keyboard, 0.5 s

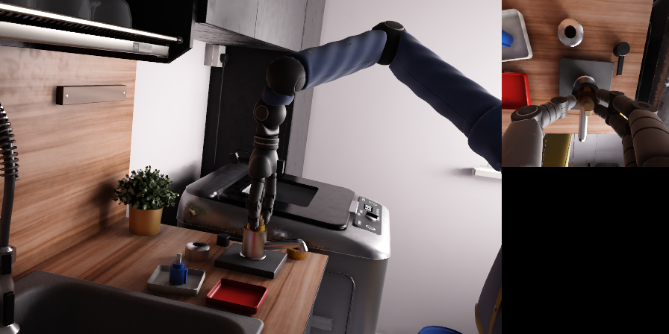R 57 369 1256, 0 100 3, 26 -3 96, 32, tips 0 -28 176, 15 27 178, -15 26 178. Camera 490, 2 19 98, 99 -11 0

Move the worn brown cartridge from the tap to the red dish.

> r1 x18 thumb 0 2 0 index 0 -2 1 middle 0 -3 0
